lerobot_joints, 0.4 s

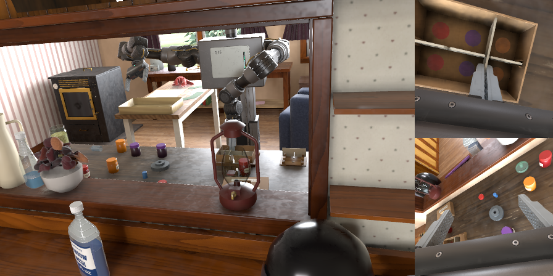R joints 42 98 -15 143 -60 -11 -20, 446 -428 391, 80 14 -58, -12 -91 -39, 110. L joints 92 -5 -128 110 -61 -32 19, 462 36 42, 40 -3 -92, -7 -100 0, 2. Torso joints 869. Camera 2032 354 753, -89 -25 -37, -23 97 -10
{"right_j1.pos": 42.2, "right_j2.pos": 97.7, "right_j3.pos": -15.3, "right_j4.pos": 142.6, "right_j5.pos": -60.4, "right_j6.pos": -10.8, "right_j7.pos": -19.7, "right_grip.pos": 100, "left_j1.pos": 92.4, "left_j2.pos": -4.8, "left_j3.pos": -127.7, "left_j4.pos": 109.8, "left_j5.pos": -60.8, "left_j6.pos": -32.3, "left_j7.pos": 19.2, "left_grip.pos": 2, "t1.pos": 869.0}

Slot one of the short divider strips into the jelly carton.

{"right_j1.pos": 42.1, "right_j2.pos": 97.5, "right_j3.pos": -15.1, "right_j4.pos": 142.5, "right_j5.pos": -60.6, "right_j6.pos": -10.8, "right_j7.pos": -19.8, "right_grip.pos": 100, "left_j1.pos": 92.2, "left_j2.pos": -4.9, "left_j3.pos": -127.9, "left_j4.pos": 109.5, "left_j5.pos": -60.6, "left_j6.pos": -32.4, "left_j7.pos": 18.9, "left_grip.pos": 15, "t1.pos": 868.7}
